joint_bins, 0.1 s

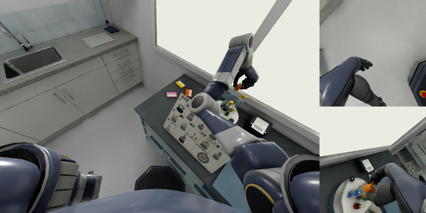R joints -7 68 41 58 -77 -102 63, 559 -418 1140, -2 2 -100, -26 -97 -2, 18, tips 15 29 124, 24 61 125, 6 62 125, -10 42 56, -22 42 51. L joints 96 17 0 22 -6 -34 -33, 29 467 594, -38 -44 -81, -38 -72 57, 96, tips 15 12 123, 21 -106 124, 4 -106 125, -13 -107 122, -28 -104 102. Torso joints 721. Base. Camera 105 3 1571, 57 2 -82, 4 -100 0

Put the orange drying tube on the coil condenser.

128 128 128 128 128 128 128 9 128 128 128 128 128 128 128 128 128 128 128 128 128 128 128 128 128 128 128 128 128 128 255 128 128 128 128 128 128 128 128 128 128 128 128 128 128 128 128 128 128 128
